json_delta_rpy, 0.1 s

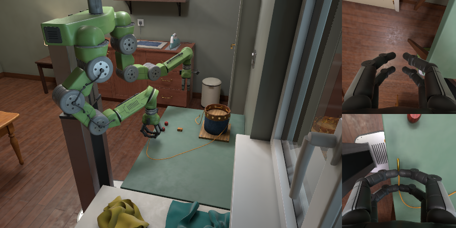R 261 0 832, 0 0 -100, 99 -14 0, 0, tips 18 -8 130, 18 7 131, -18 6 131, -18 -7 131. L 400 550 891, 0 0 -100, 0 -100 0, 14, tips 19 15 146, 18 -15 147, -18 -16 146, -18 16 147. Base. Camera 529 -1157 1638, -12 86 -49, 99 14 0

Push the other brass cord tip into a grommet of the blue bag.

{"right": {"position": {"x": 0.1, "y": -0.1, "z": 4.9}}}
